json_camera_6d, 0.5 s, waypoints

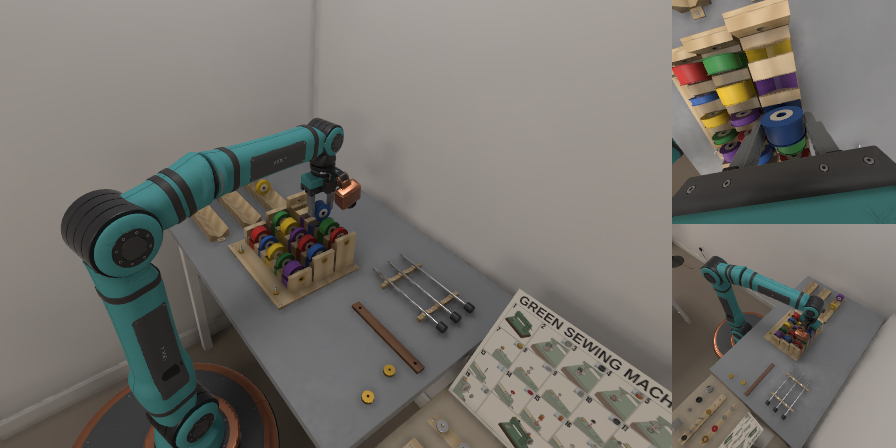R -45 -45 1151, -6 79 60, 79 -33 52, 55. Camera 811, 6 -79 -61
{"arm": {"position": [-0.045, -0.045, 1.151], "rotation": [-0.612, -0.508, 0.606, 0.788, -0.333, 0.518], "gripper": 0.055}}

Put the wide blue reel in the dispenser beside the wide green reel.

{"arm": {"position": [-0.047, -0.019, 1.170], "rotation": [-0.612, -0.509, 0.605, 0.788, -0.333, 0.517], "gripper": 0.045}}
